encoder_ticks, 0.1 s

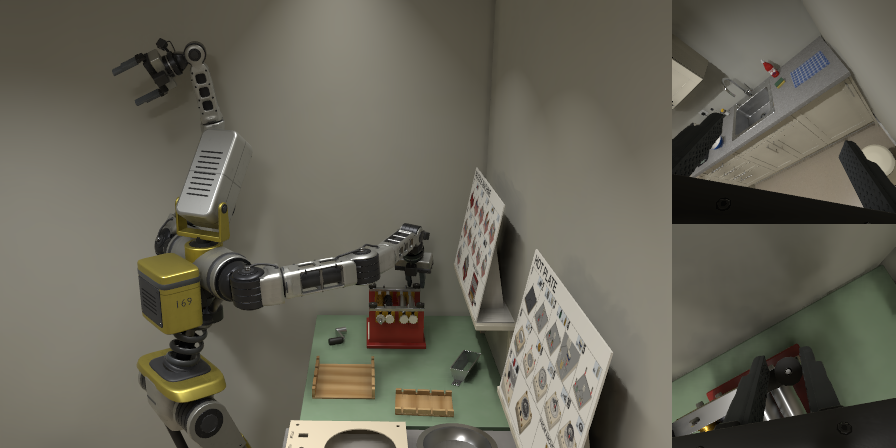R joints 95 24 -94 50 -81 65 -9, 674 -170 1001, 36 25 -90, 55 -83 0, 30. L joints 150 -9 12 42 14 104 120, -20 276 1624, -78 47 -42, 59 31 -75, 110. Torso joints 406. Base. Camera -745 -1627 1806, 58 76 -29, 79 -61 -1
3125,2323,980,2612,1123,2792,1945,30,3759,1946,2181,2526,2211,3236,3409,110,406,0,0,2048

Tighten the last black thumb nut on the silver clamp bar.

3133,2385,973,2707,1112,2786,1981,30,3759,1946,2181,2527,2211,3235,3409,110,406,0,0,2048
